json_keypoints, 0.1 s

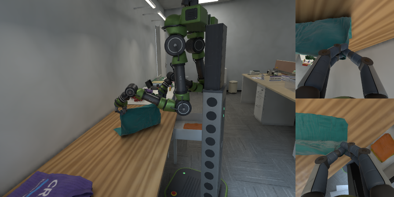R 325 -32 1004, 34 -15 -93, -36 -93 2, 0, tips 0 -5 145, 12 -2 146, -12 4 147. L 479 304 999, 41 -39 -82, 66 75 -2, 0, tips 0 2 144, 12 0 146, -12 -4 147. Base. Camera -283 1171 1411, 50 -82 -27, -86 -50 -6
{"right": {"points": [284.6, -13.6, 1115.4, 328.9, -22.7, 1003.8, 321.8, -41.4, 1004.2], "thumb": [0.0, -5.0, 144.6], "index": [11.5, -1.8, 145.6], "middle": [-11.5, 3.7, 147.2]}, "left": {"points": [429.4, 351.3, 1098.1, 485.7, 311.7, 999.2, 472.4, 296.8, 999.7], "thumb": [0.0, 1.6, 143.9], "index": [11.5, 0.0, 146.1], "middle": [-11.5, -3.9, 146.9]}, "base": [0.0, 0.0, 0.000]}

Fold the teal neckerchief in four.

{"right": {"points": [278.7, -14.7, 1116.9, 323.6, -23.7, 1005.5, 316.5, -42.3, 1005.9], "thumb": [0.0, 17.5, 130.7], "index": [11.5, -17.5, 136.0], "middle": [-11.5, -17.2, 135.9]}, "left": {"points": [423.6, 350.5, 1100.6, 480.3, 311.0, 1002.0, 467.1, 296.0, 1002.4], "thumb": [0.0, -19.3, 131.1], "index": [11.5, 17.5, 136.0], "middle": [-11.5, 15.2, 136.5]}, "base": [-0.5, 0.0, 0.000]}
